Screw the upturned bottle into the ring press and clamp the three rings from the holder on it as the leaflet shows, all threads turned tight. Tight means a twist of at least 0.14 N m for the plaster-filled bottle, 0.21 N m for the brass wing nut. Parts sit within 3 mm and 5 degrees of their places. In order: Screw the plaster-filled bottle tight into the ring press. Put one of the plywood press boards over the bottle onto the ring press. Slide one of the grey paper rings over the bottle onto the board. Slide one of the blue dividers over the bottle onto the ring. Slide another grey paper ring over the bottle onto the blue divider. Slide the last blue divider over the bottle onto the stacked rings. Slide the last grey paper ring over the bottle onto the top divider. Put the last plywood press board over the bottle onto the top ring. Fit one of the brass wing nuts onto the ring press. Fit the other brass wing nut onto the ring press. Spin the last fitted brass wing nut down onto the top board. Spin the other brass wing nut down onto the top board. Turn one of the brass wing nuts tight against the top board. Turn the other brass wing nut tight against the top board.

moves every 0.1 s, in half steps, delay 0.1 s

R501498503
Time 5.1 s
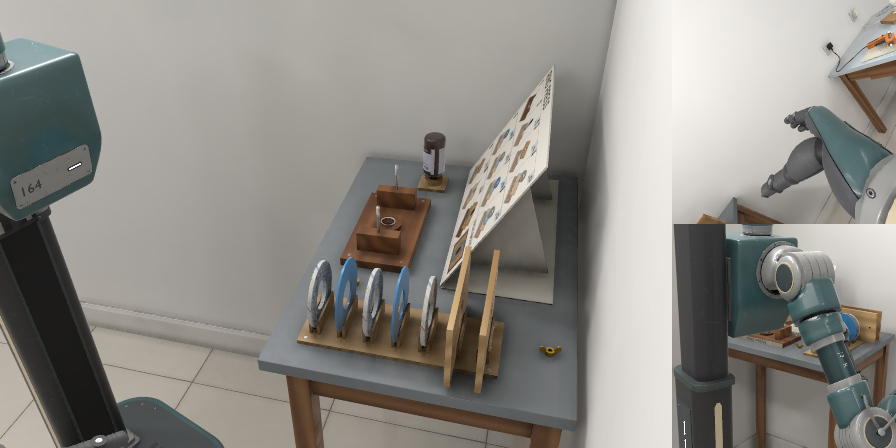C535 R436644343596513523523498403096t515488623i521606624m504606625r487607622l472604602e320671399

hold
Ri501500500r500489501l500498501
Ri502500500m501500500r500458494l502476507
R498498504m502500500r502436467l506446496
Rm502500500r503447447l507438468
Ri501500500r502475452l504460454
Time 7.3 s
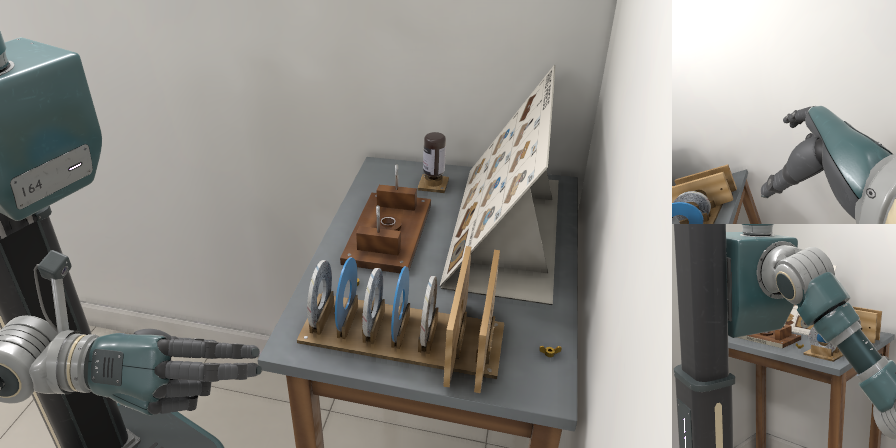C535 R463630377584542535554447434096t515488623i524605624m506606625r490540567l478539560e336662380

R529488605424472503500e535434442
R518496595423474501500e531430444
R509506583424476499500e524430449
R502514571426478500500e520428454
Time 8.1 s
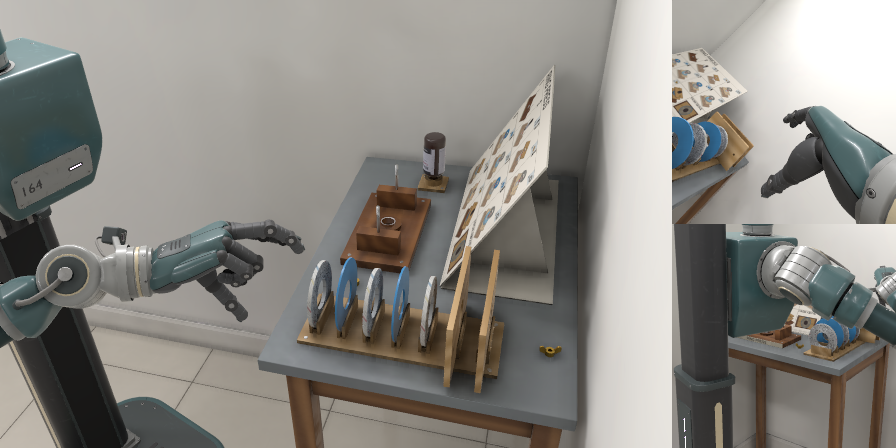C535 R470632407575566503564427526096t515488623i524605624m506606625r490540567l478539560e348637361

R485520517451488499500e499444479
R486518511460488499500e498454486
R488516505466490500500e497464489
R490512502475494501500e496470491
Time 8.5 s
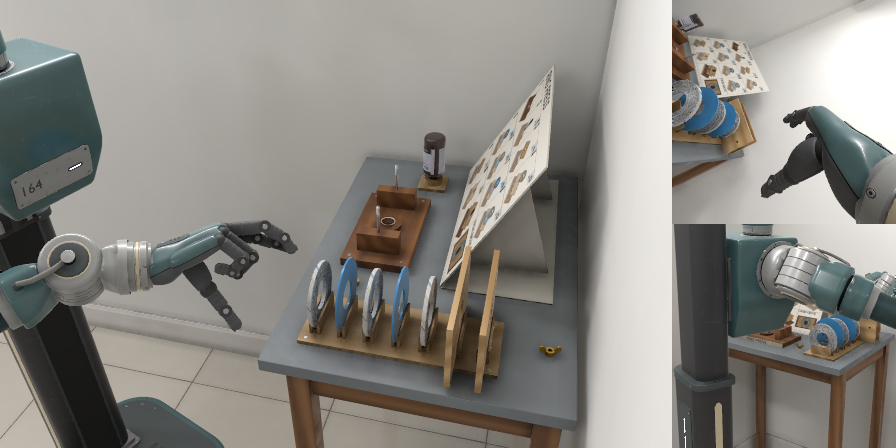C535 R467637409576564486560441554096t515488623i524605624m506606625r490540567l478539560e348626357

R494508503482496500500
R496504503491498500500
R498502504
hold
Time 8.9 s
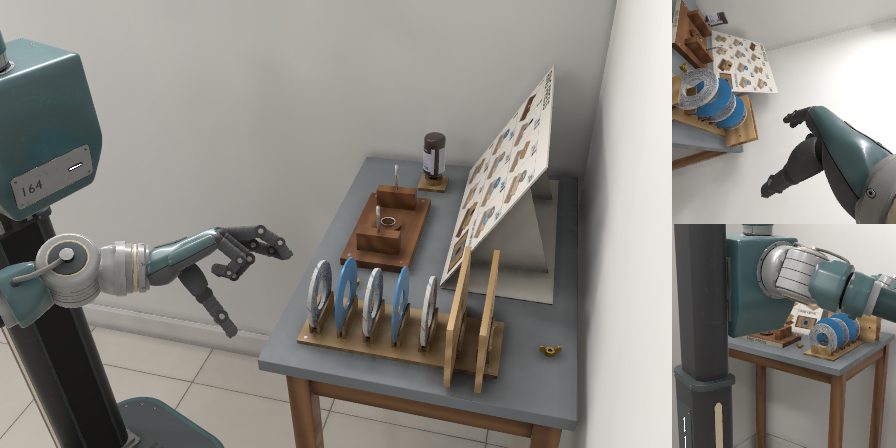C535 R466638409576561480558449564096t515488623i524605624m506606625r490540567l478539560e348623356

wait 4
R499498506
hold
hold
hold
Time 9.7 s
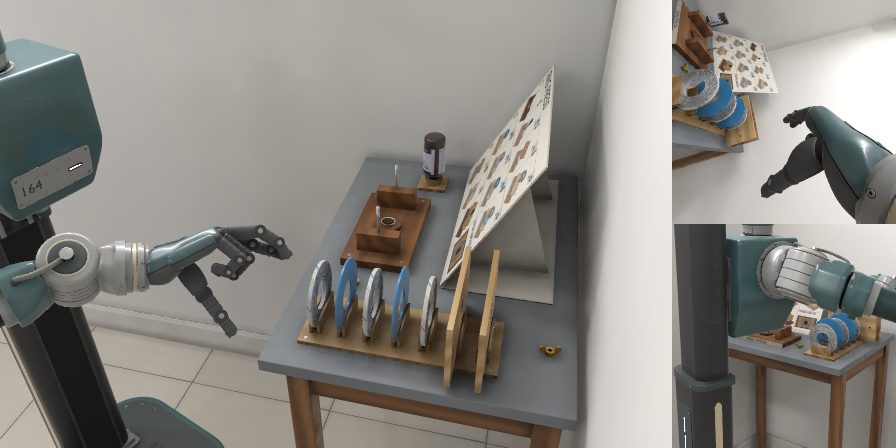C535 R465638409576562480558449564096t515488623i524605624m506606625r490540567l478539560e348623356

B500501501
B499506504
B496516509
B493529516
B490541523
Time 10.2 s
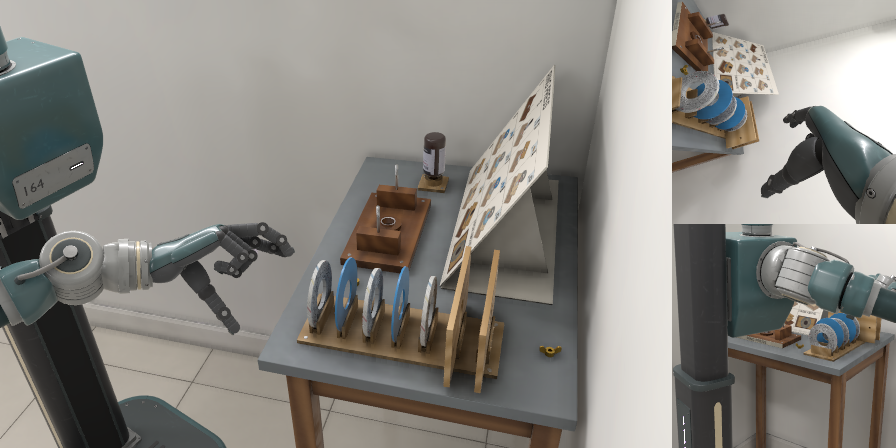C535 R467639412576562481557449564096t515488623i524605624m506606625r490540567l478539560e350623358

B488551529
B486559533
B485564536
B483568538
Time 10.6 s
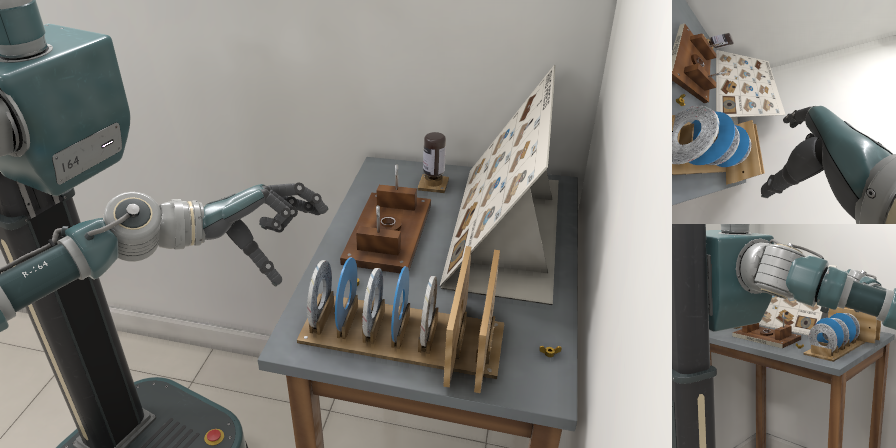C535 R480638439578562487552449568096t515488623i524605624m506606625r490540567l478539560e368623375

B482569539
B482569539
B484566538
B485562536
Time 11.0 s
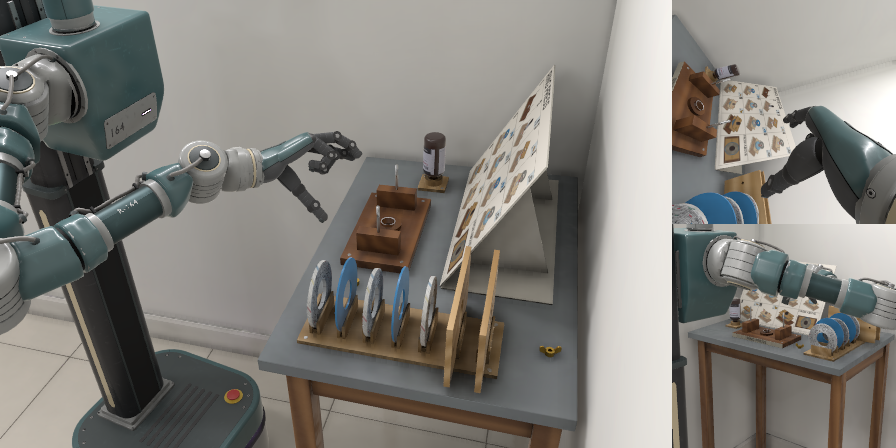C535 R494638478579562495545449574096t515488623i524605624m506606625r490540567l478539560e389623403

B487556532
B488548527
B491538521
B494527516
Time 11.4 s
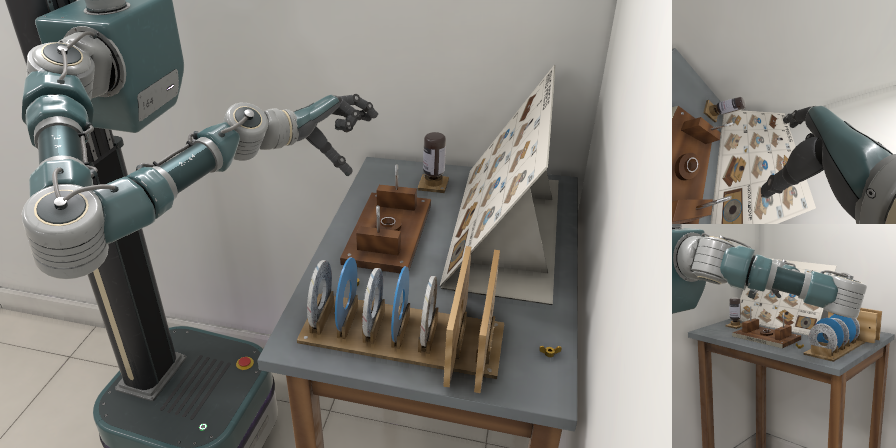C535 R503638512579562502538449577096t515488623i524605624m506606625r490540567l478539560e405623428

B497516509
hold
hold
hold
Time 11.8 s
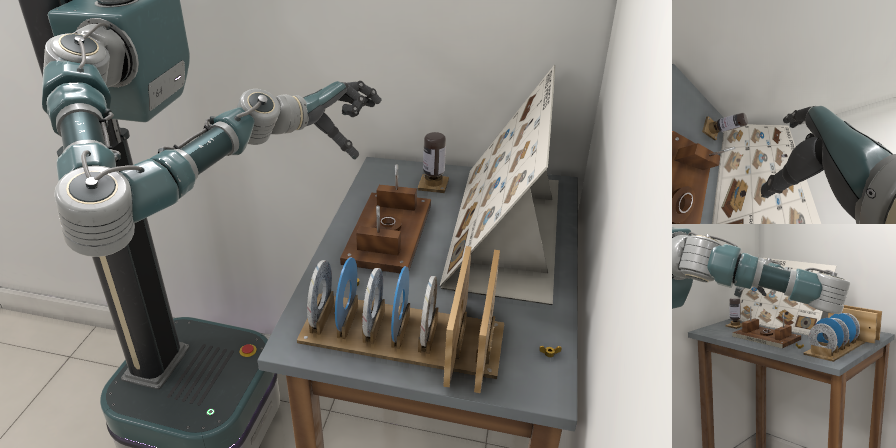C535 R505639524578562505535449579096t515488623i524605624m506606625r490540567l478539560e410623437

hold
hold
hold
hold
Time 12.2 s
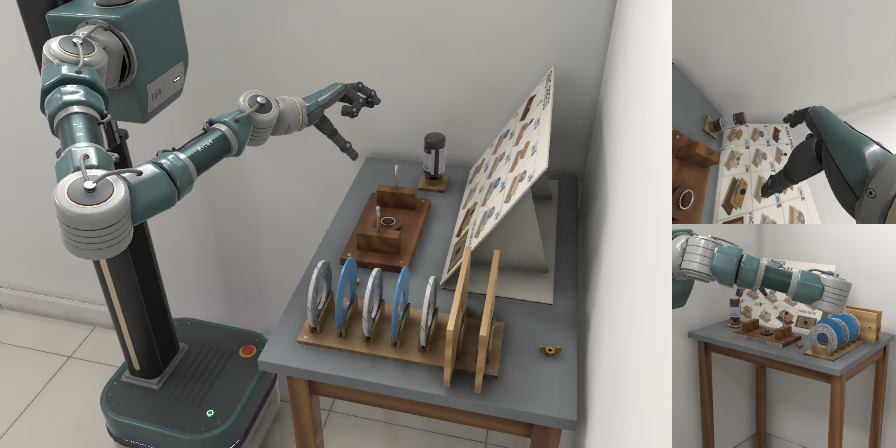C535 R505638523579562505535449578096t515488623i524605624m506606625r490540567l478539560e410623436

hold
hold
R509500514500502509500t500505501i500492501m500495500
R525500526501506519500t500510501i500486501m500489500
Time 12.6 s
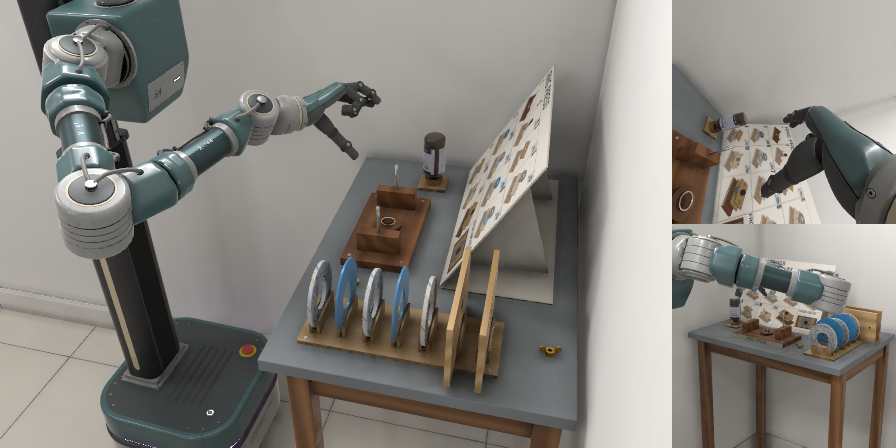C535 R505638524578562505535449578096t515488623i524605624m506606625r490540567l478539560e410623437

R551500549501510537500t500511501i500486501m500488500
R574504566502516553500t500512500i500496500m500488500
R590506583501518564500t500505500i500497500m500495500
R597514591502520566500i500501500m501500500
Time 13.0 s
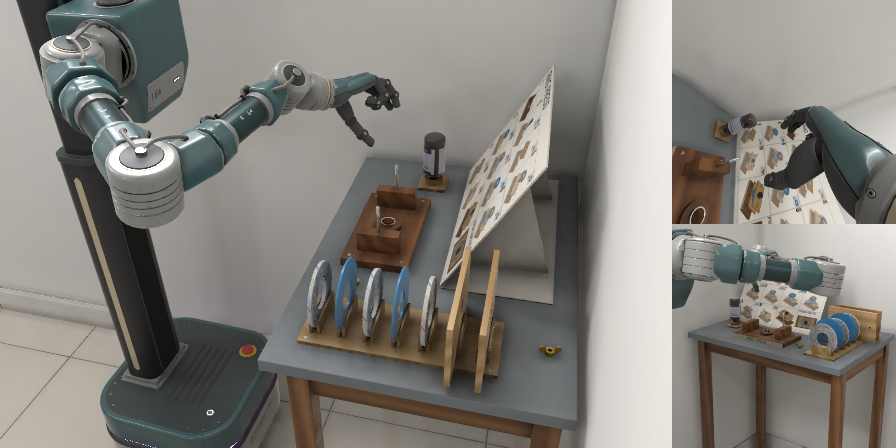C535 R516640533558581501555460574075t515501624i524592626m506592625r490540567l478539560e428615443

R598518594503518563500t500507501i500495500m500497500r500500499l501500499
R595526590504516558500t500502500i500499500m500498500
R590534583504514549500t500506500
R578542575501512541500t500512499i500495500m500494499r500501498l500500498
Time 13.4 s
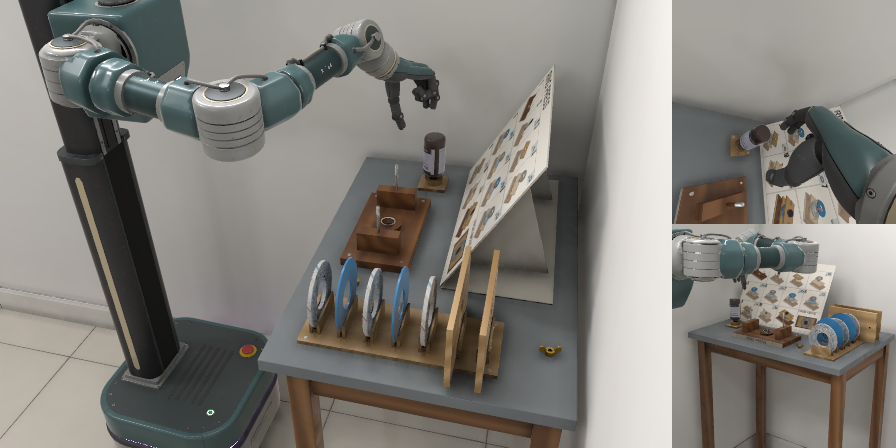C535 R534645551519598498574487565069t515506625i524589626m506590625r490540566l479539559e454605467

R558546557501510528500t500499500i500500499m500499500r500501500l500500501
R537546537501506519500i500501500r500500501l500500501
R517540515t500492500i500503500l500500501
R505526503
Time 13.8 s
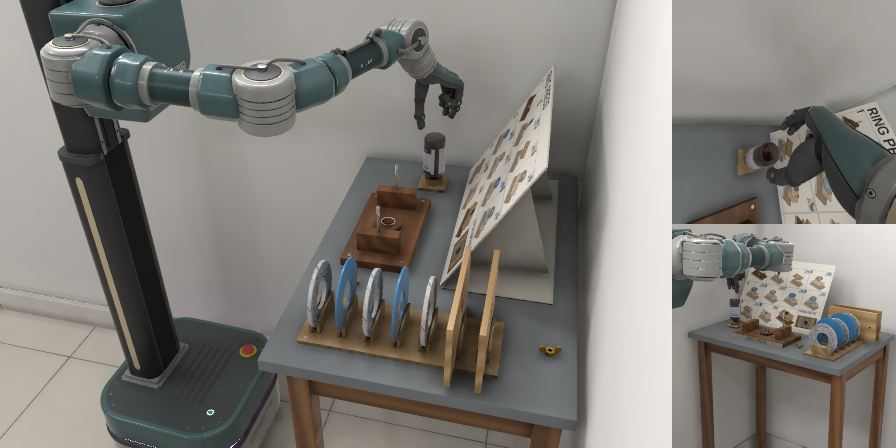C535 R545654561499600499579501561067t515507625i524589625m506588625r490540566l479539560e465607490

R500514500501502498500m500501500
Re498500499
hold
hold
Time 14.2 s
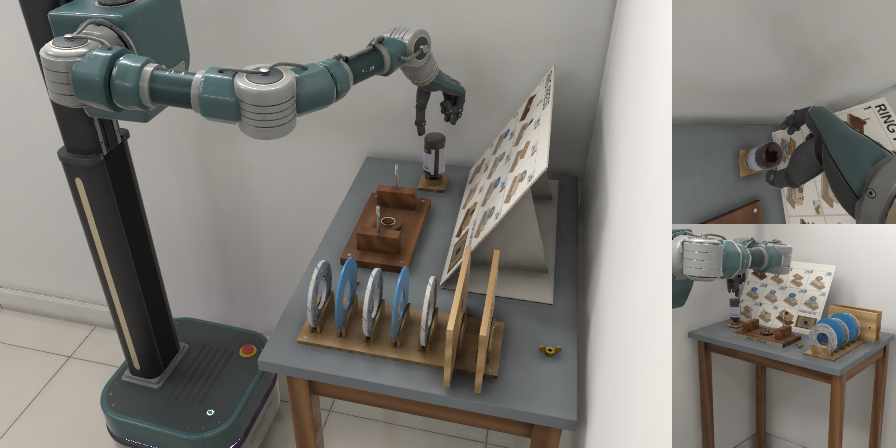C535 R545657561499600500580501560070t515505624i524589625m506589625r490540566l478539560e465609491

hold
hold
hold
R496500498
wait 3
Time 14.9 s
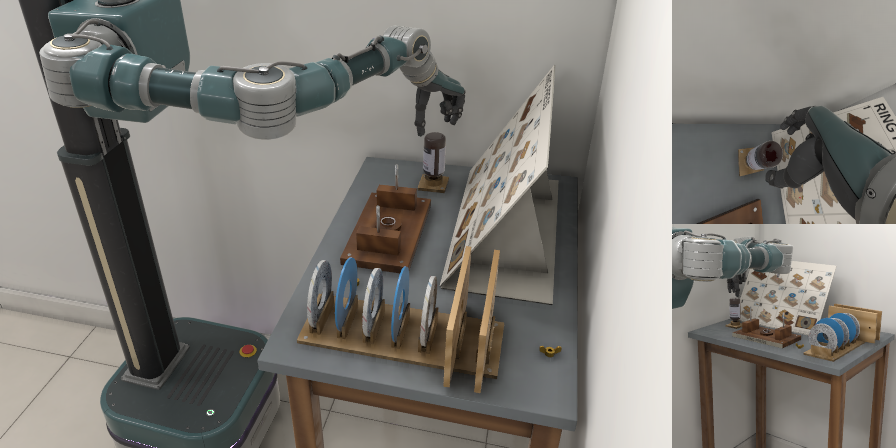C535 R545657561499600500580501560070t515505624i524589625m506589625r490540566l478539560e465608491

R499510502t500503500i500498500m500497500
R497526501t500505500i500495500m500495500
R497546501t500505500m500495500
R498554499t500505500i500495500m500495500
R498552499t500505500i500495500m500495500
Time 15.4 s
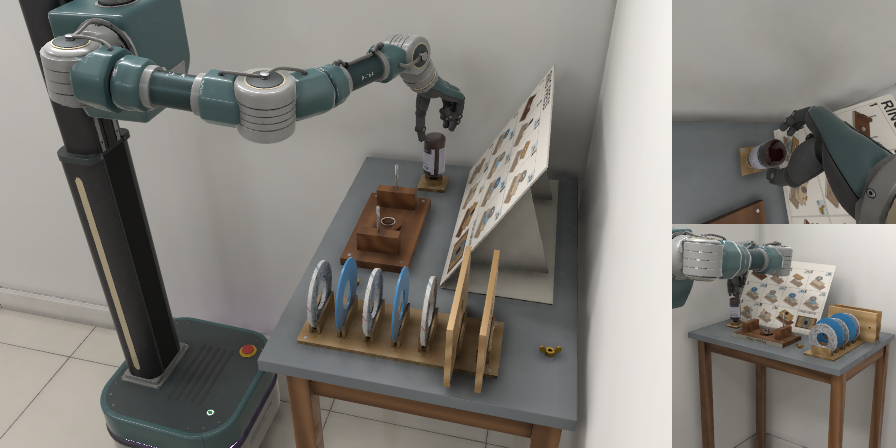C535 R545661561500600500580501560062t515508624i524585625m506585625r490540566l478539560e465611491

R497538501i500495500m500495500
Rt500504500i500495500m500495500
R497504501t500504500i500495500m500495500
Rt500504500i500495500m500495500
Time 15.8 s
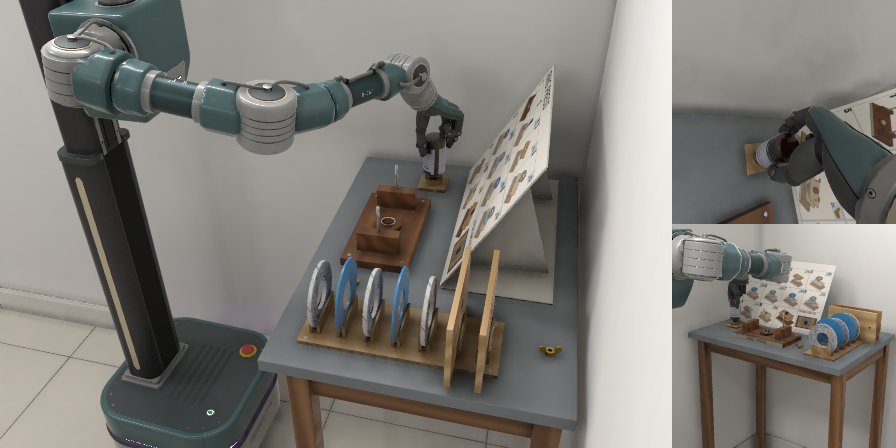C535 R545670560499600499580501560051t515513624i524580625m506579625r490540566l478539560e464616492

R497500501t500504500i500495500m500495500
Rt500504500i500495500m500495500
Rt500499500i500495500m500495500
Rt500506499i500497499m500497499
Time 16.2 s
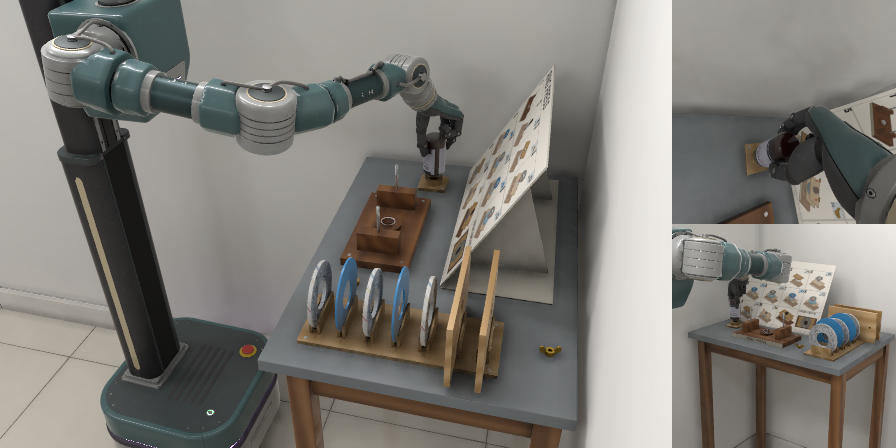C535 R545669560499600499580501560043t515516625i524574626m506574626r490540566l478539560e464616492

Rt501520496i499492498m500492497r500500498l501501498
Rt502534491i499487497m500488495r500500497
Rt503535490i498485497m500485495l501500497
Rt503535490i498483496m499483495r500500497l501500497
R499498502i498482496m499483494r500500497
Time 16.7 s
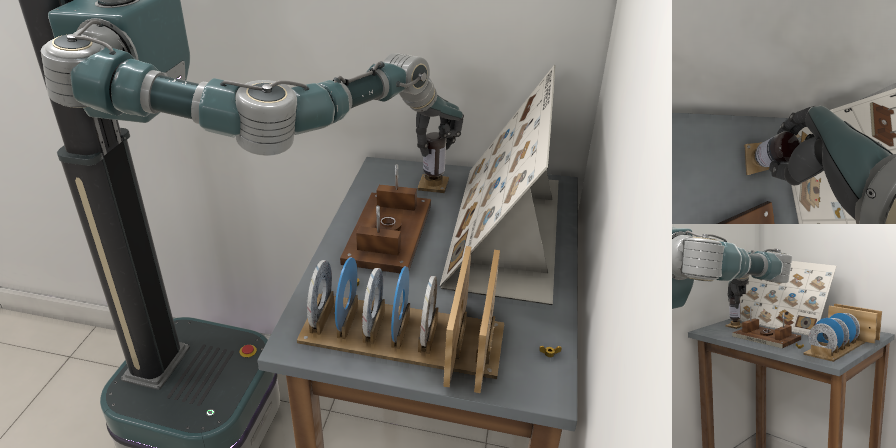C535 R545670560499600499580501560039t515519624i524573625m506573625r490540564l479540558e464616492

R499492502r500500497l500500498
R499484502r500500497l500500498
R497470501e504482500
R498458499500498500500r500501497l500501498e502474496
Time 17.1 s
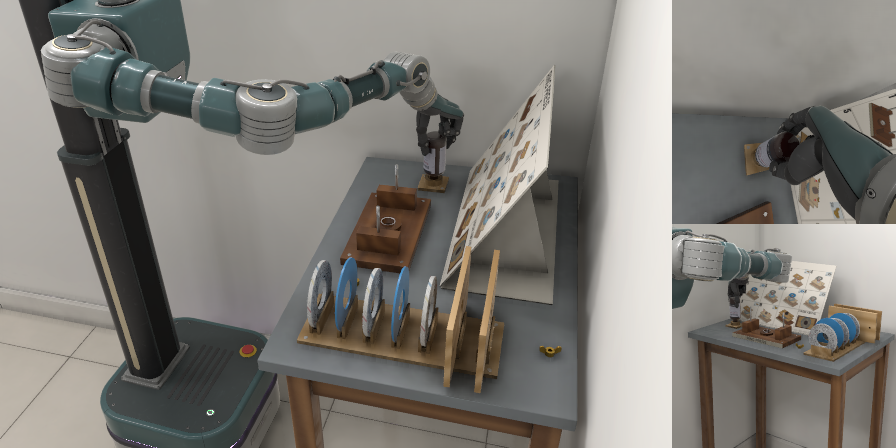C535 R545669560499600499580501560039t515518624i524572626m506572625r490540560l479540555e464615492

R495446493500492500500
R492440480500486500500
R485440459500472500500r500501498l500501498
R478446439500456500500
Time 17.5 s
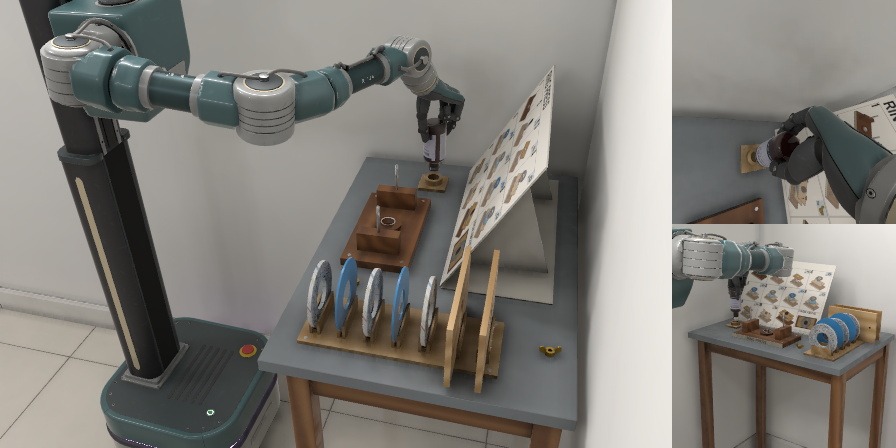C535 R544659559500600499577501564039t515518624i524572626m506572625r490541558l479541553e464610489

R471460422500440500500
R465472412500430500500t504535489r499502499
R459488409501424503500
R456498412501422503500
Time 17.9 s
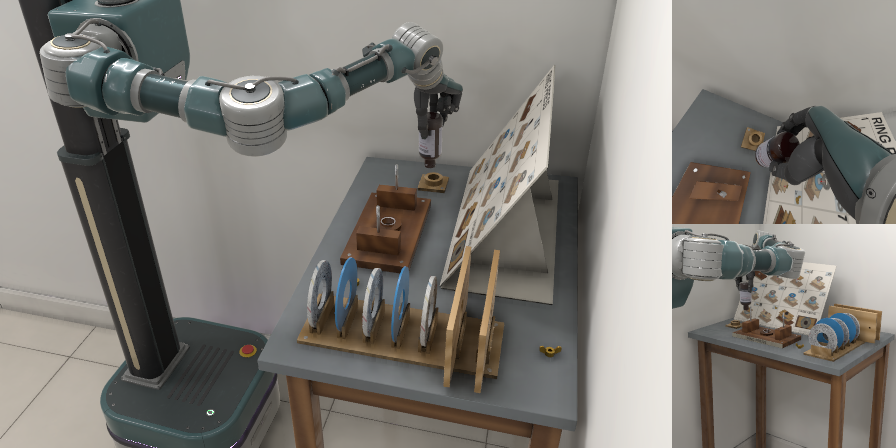C535 R539651544500600499548501588039t515518624i524572626m506572625r490542556l478541551e461610480

R453504421501422503500e497504494
R449508429499422502500e498500499
R445512437499422502500e501498503
R443516445499426502500e501502503
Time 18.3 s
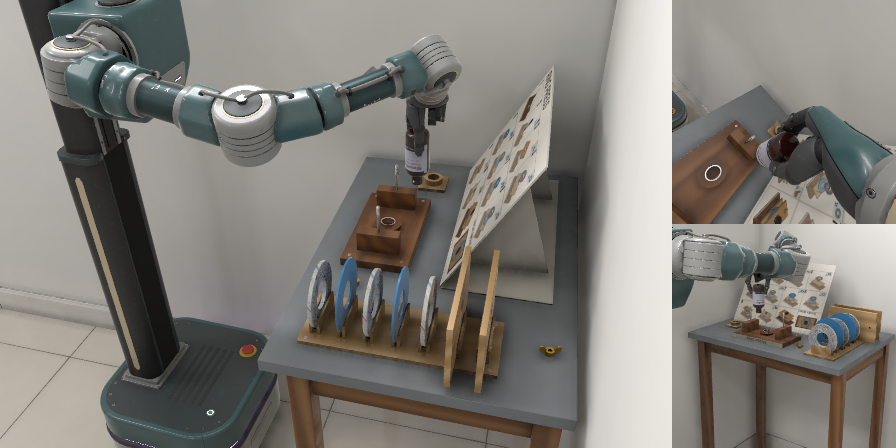C535 R530651528500600500497500600039t515518624i524573626m506572625r490543556l478541551e459612476

R447522454499436502500e498506499
R452528462499448502500e497510496
R462534473498466504500
R474534484499482502500
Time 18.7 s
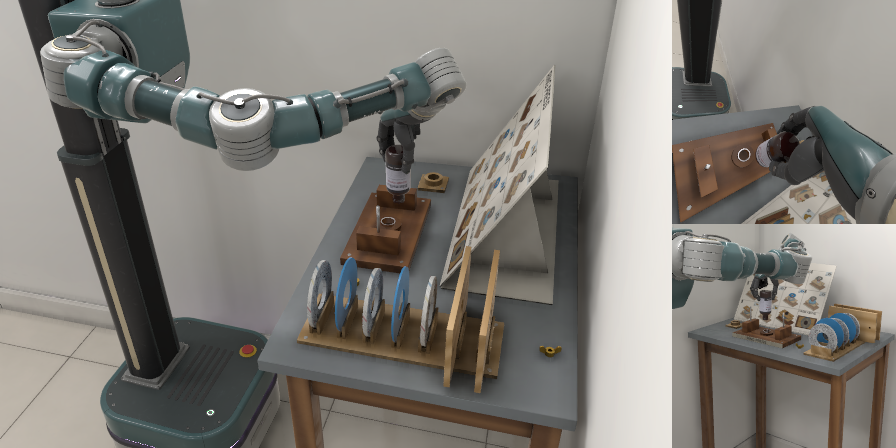C535 R520655518500600500454500589039t515519624i524573626m506572625r490543556l478541551e458613475

R485528494499492502500
R492518498
R496508500
hold
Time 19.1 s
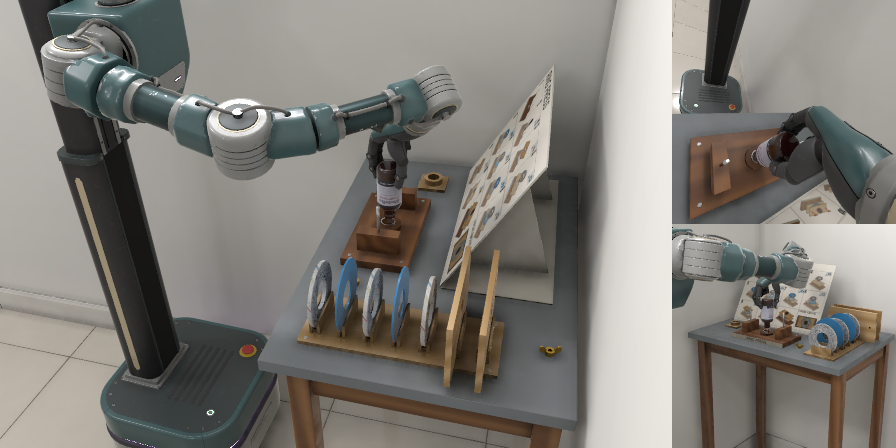C535 R516661515499600500446499584039t515519624i524573626m506572625r490543556l478541551e457616474

hold
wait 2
R496502503
R496506503
R496510503
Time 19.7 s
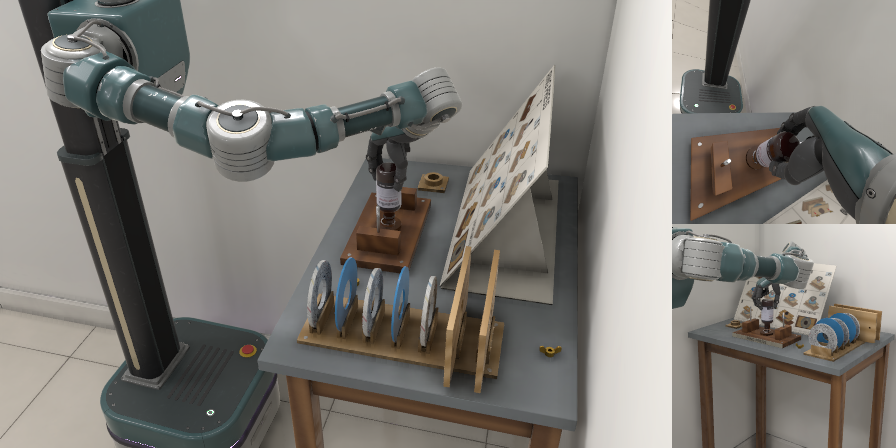C535 R516662515499600500446500584039t515519624i524573626m506572625r490543556l478541551e456616473

R496510503501500503500
R498510504
R498508504500500500500
R498508504
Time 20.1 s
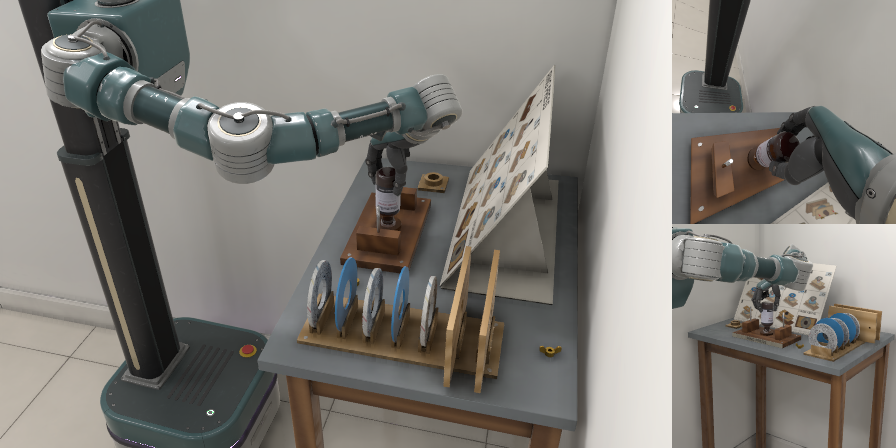C535 R516664515498600501446498584039t515519624i524573626m506572625r490543556l478541551e456618474

R496508503
R497508501
R499506502
Rt504534489i497481494
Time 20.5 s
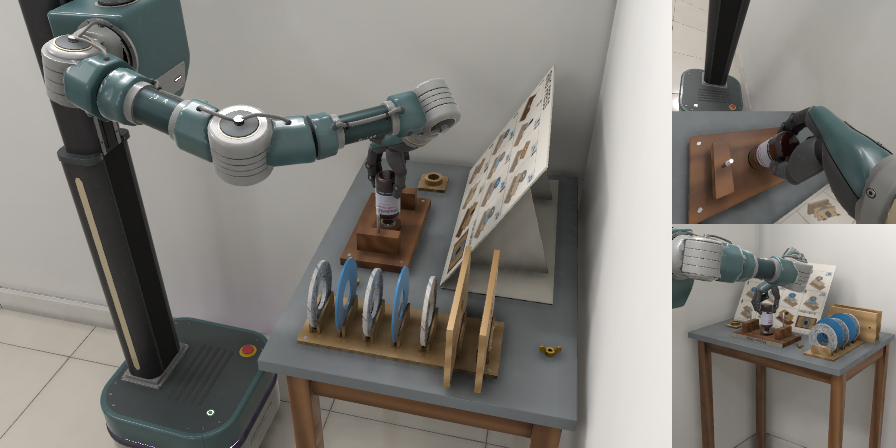C535 R516666515499600500446499584039t515519624i524573626m506573625r490543556l478541551e456619474

hold
hold
R498502499500528500500
R497504501500560500500e465514446
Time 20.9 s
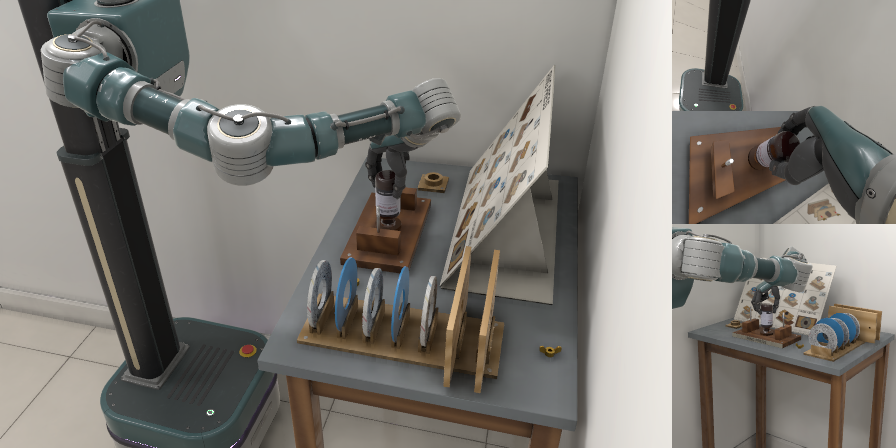C535 R516666515499600500447499585039t516519624i523573625m506573625r490543556l478541551e456619474

R498504499500592500500
R498504499500610500500
R497504501500616500500
R497504501501614498500t502533489i498481495e430504430
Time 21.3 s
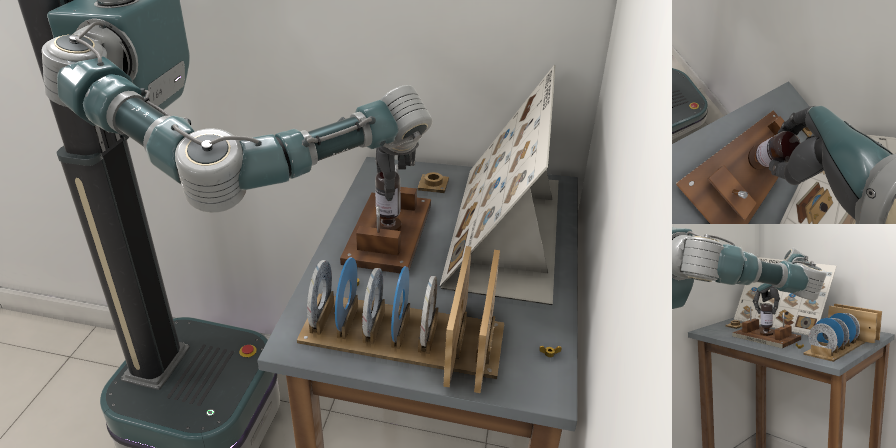C535 R516666515499600500507500600039t516519624i523574625m506573625r490543556l478541551e446622461

R497504501501606498500
R497504501501598498500
R497504501500594500500e474502480
R497504501500594500500
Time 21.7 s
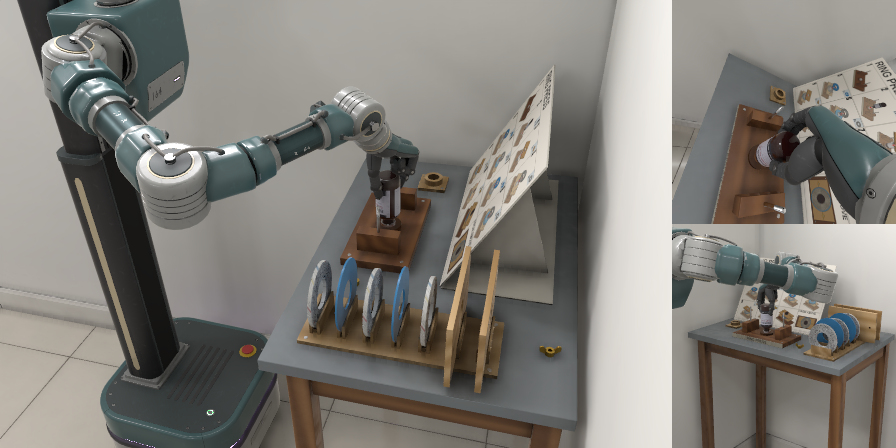C535 R516666515500600500570500571039t516519624i523573625m506573625r490543556l478541551e435621450

R499504502501596498500
R498504504499600497500
R498504504498608499500
R498502504498616499500
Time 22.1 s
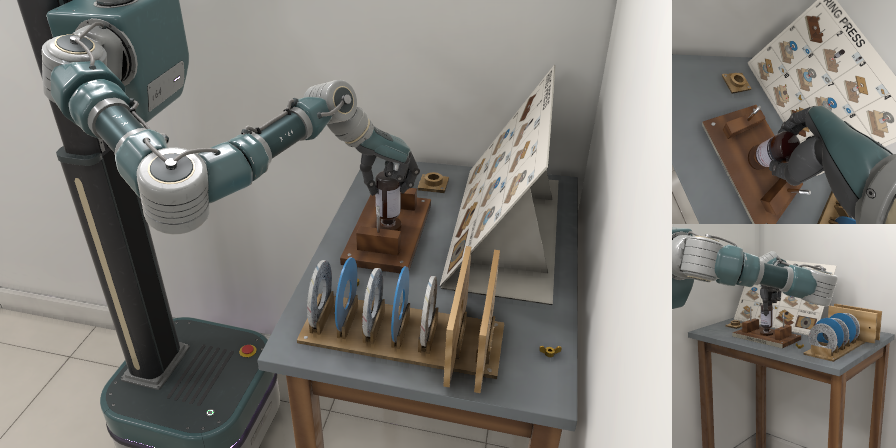C535 R516666515501600500599499513039t516519624i523573625m506573625r490543556l478541551e434623450

R498502504498622499500e562522571
R501502503499624497500
R501502503498624499500e567518596
R500502504498624499500e568480590
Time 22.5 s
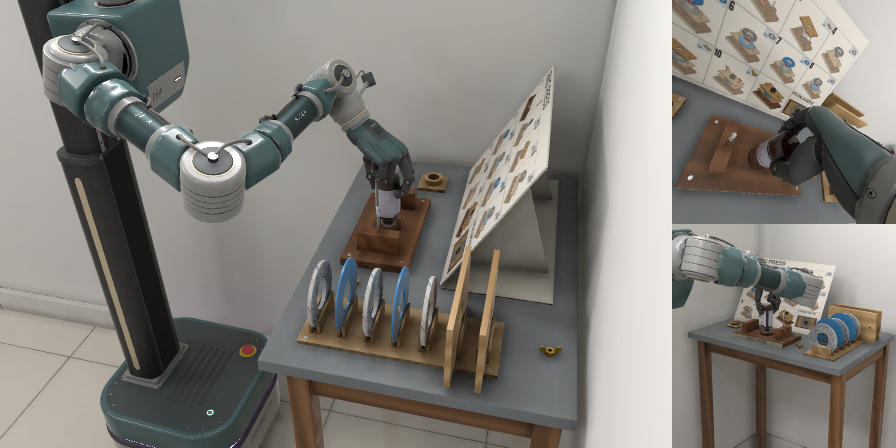C535 R516666515501600500577499436039t515519624i523573625m506573625r490543556l478541551e446628463

R499504506497620501500e574414579
R498502504496606498500e563388564
R497500501496566498500e537426542
R497500501498528499500
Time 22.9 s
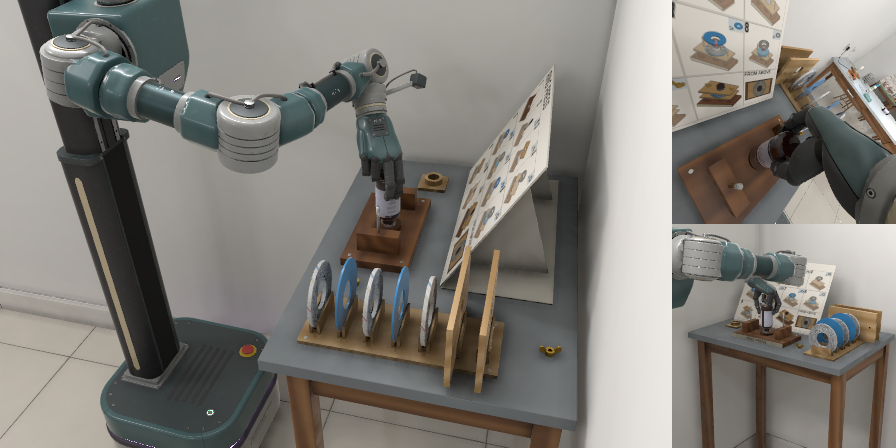C535 R516666515501600498512498401039t514519624i523573625m505573625r490543556l478541551e459616478

hold
hold
Rt503522495i499488498m500488497
R498502504t500505499i500497499m500497499e504486505
Rt500499500i500501500m500501500
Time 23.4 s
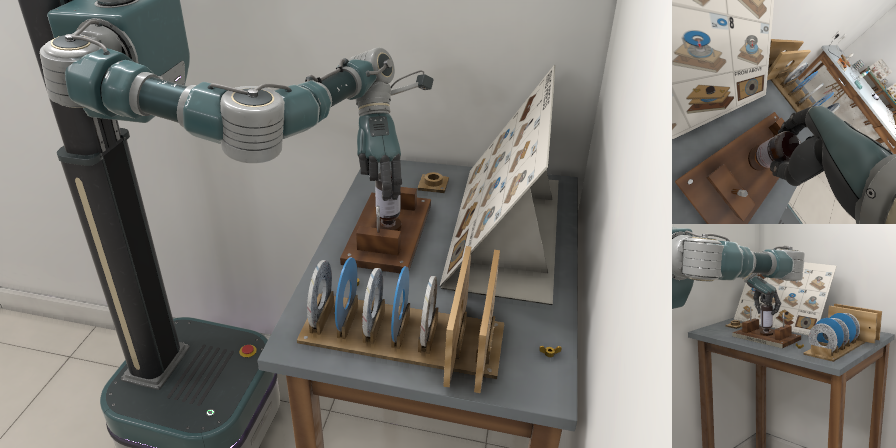C535 R516666515501600498507498400039t514519624i523573625m505573625r490543556l478541551e460613480

Rt500499500i500501500m500501500
Rt500498500i500502500m500502500
Rt500498500i500502500m500502500
Rt500494500i500506500m500506500r500499502l500499501
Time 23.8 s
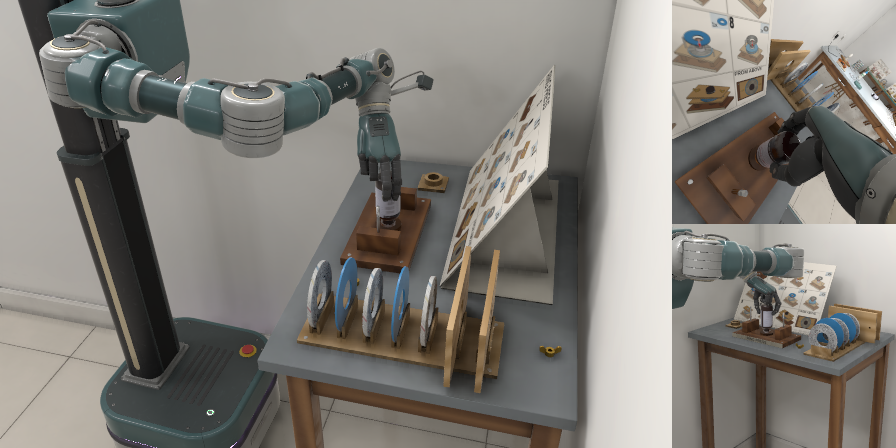C535 R516667515501600498507498400044t514517624i524575625m505575625r490543556l478541551e461611480

Rt501496500r501497503l501497503
Ri500503500m501503500r500498506l501498505
Rt501500501r500499504
hold
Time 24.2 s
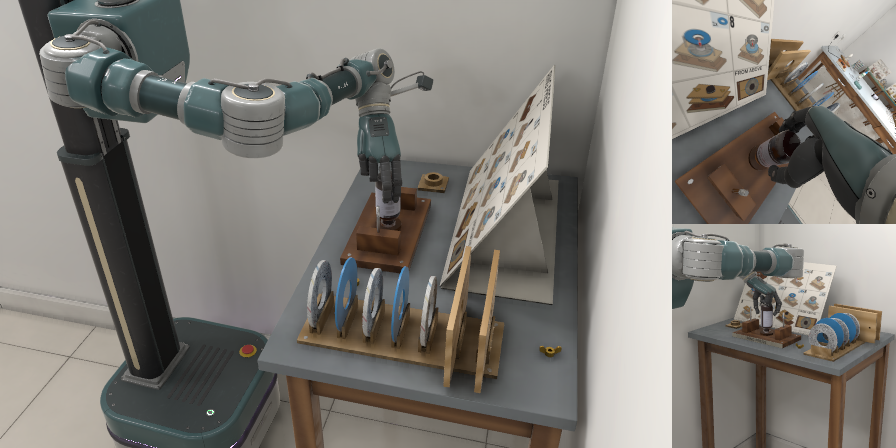C535 R516667516501600498507498400053t515512624i524581625m506581625r490540559l479539554e461611480

Rr500501504l500500502e502490501
R499498502500488500500t500501500e502474496
R499498502502454501500l500500502e491452470
R499498502501420503500r500500502
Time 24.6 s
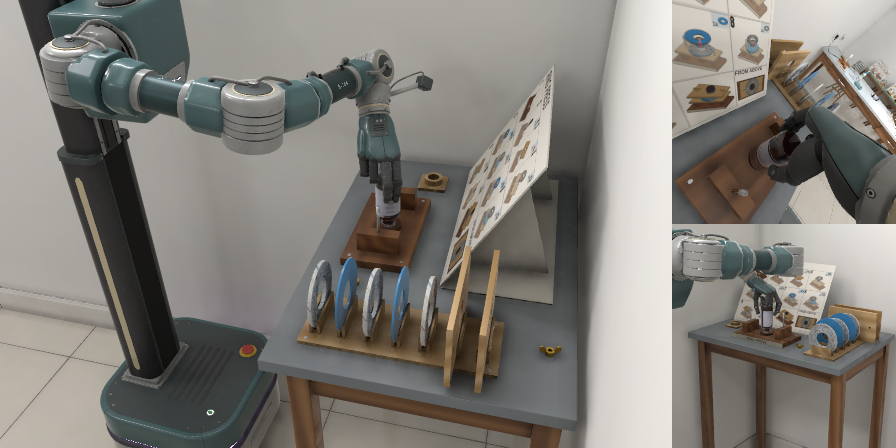C535 R516667516501600498509498400053t515513625i524581625m506581625r490541564l478539557e461609480

R497498501503394504500r500499501l501500502
R497498501503382504500
R497498501502378501500
R497498501502378501500e432486415
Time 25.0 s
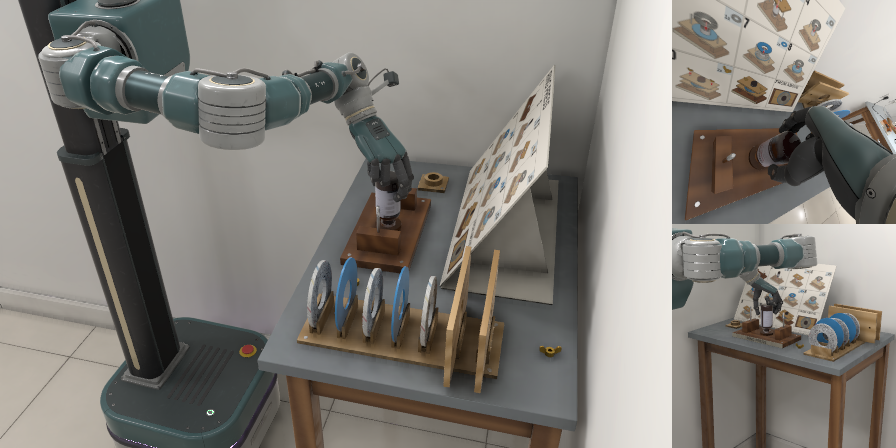C535 R516667516499600499568500427052t515513625i524581625m506581625r490541566l479539559e454602467

R499498502502380501500
R499498502502386501500
R499500502503400499500
R499498502503414499500
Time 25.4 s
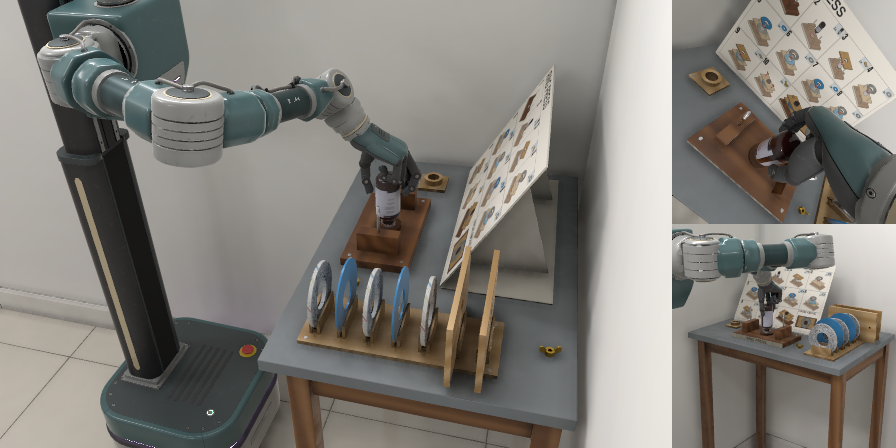C535 R516667515498600499600502500052t515513625i524581625m506581625r490540566l479539559e441600452

R501498503503424499500
R501498503503426499500
R502498501501428498500e499510497
R500500500500428500500e506536505
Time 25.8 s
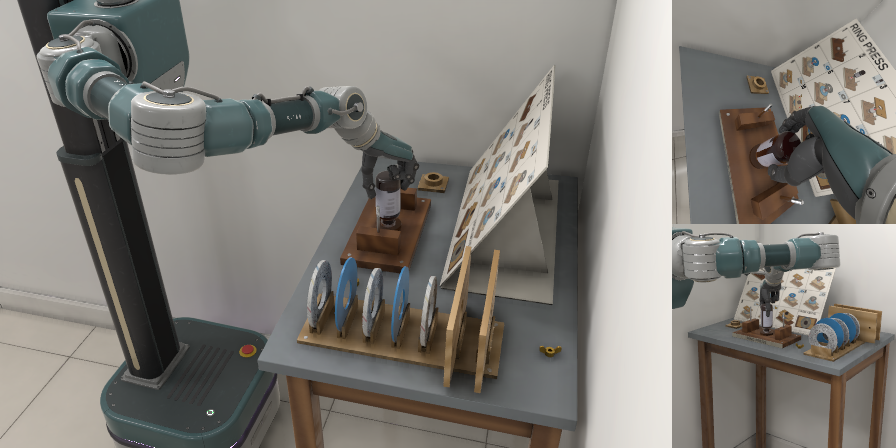C535 R516666516499600500585501553052t515513625i524581625m506581625r490540566l479539559e437599448

R498500504500422500500e510572512
R498500504502412501500e519604528
R499498502502402501500
R499500502500392500500
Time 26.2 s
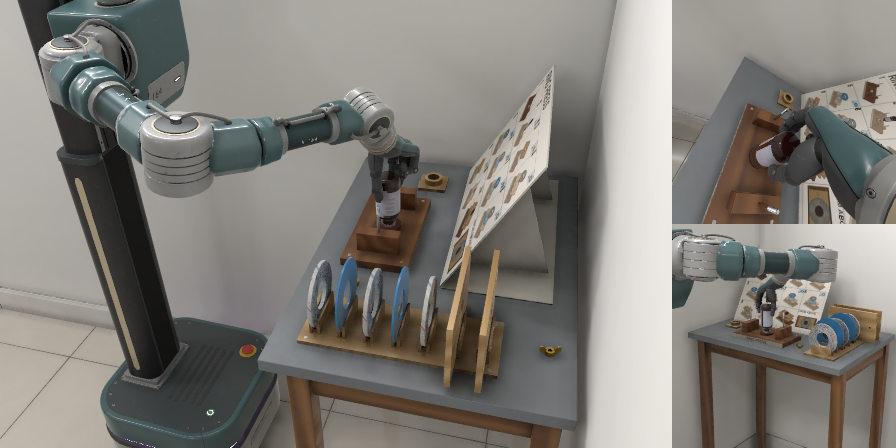C535 R516666515499600500546501589052t515513625i524581625m506581625r490540566l479539559e439611451

R498500504501384498500
R498500504500386500500
R499498502500400500500e566484590
R499496502498438499500
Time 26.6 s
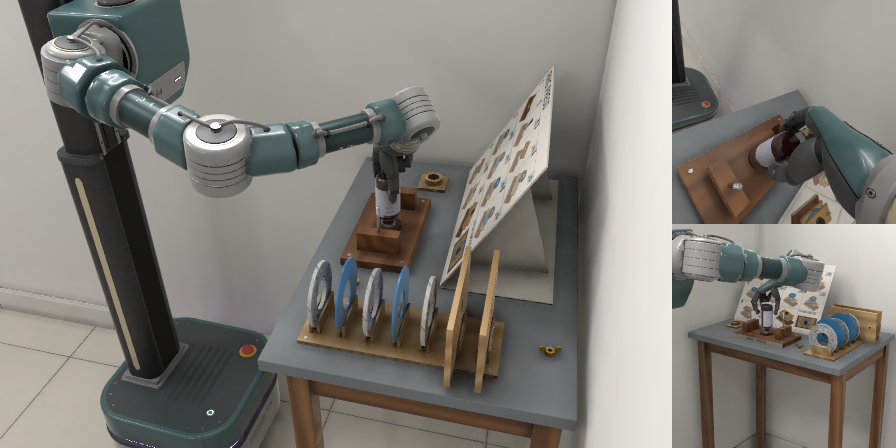C535 R516667515499600501472499596052t515513625i524581625m506581625r490540566l479539559e451617465

R497496501498474499500
hold
hold
R501500503
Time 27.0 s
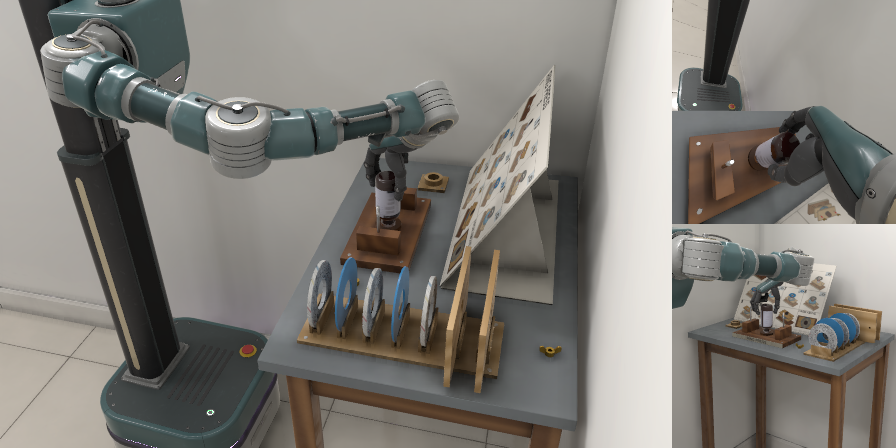C535 R516666515499600501447499584052t515513625i524581625m506581625r490540566l479539559e456615472

hold
hold
R499498502498508499500t500505500i500495500m500495500
R499496502498514499500
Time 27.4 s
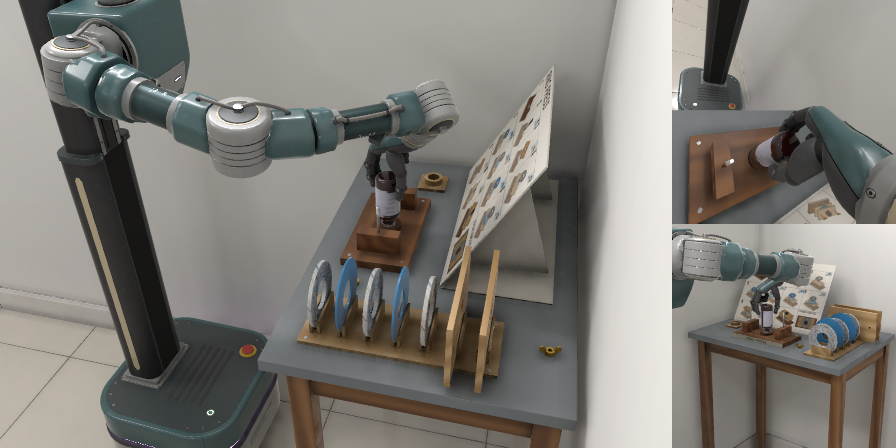C535 R516666515499600501447499585052t515513625i524581625m506581625r490540566l479539559e456614472

R499496502498512499500t500505500i500495500m500495500
R499498502t500504500i500495500m500495500
R499500502t500499500i500499500m500499500
R499500502500504500500t501512498i499494499m500494498r500500499l500500499
